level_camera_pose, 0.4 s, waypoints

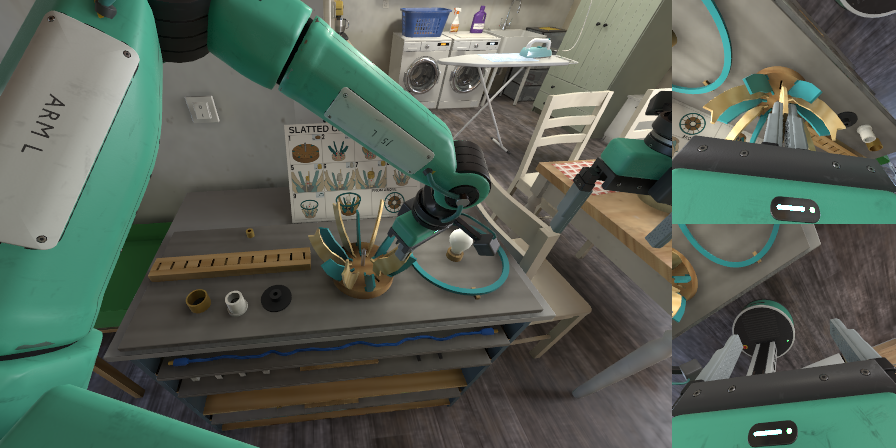R 378 266 279, 0 100 0, 97 0 -24, 110. L 132 405 361, -15 97 20, -82 -1 -57, 5. Base. Head 14 42. Camera 604, 0 67 74, 100 0 0
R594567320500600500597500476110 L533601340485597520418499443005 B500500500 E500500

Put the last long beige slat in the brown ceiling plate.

L533604340485597521418499443000
